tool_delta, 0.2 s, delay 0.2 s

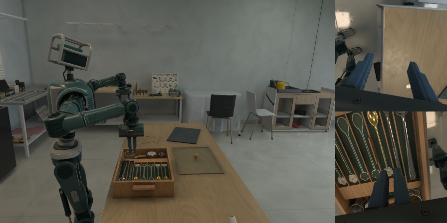R -152 458 1033, 3 100 3, -100 3 -7, 9. L -315 426 1837, 18 98 -4, 98 -18 -10, 55. Base. Camera 1577, 1 25 97, 100 -2 0

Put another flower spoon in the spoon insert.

R401473471510490500501 L434577532504501560500
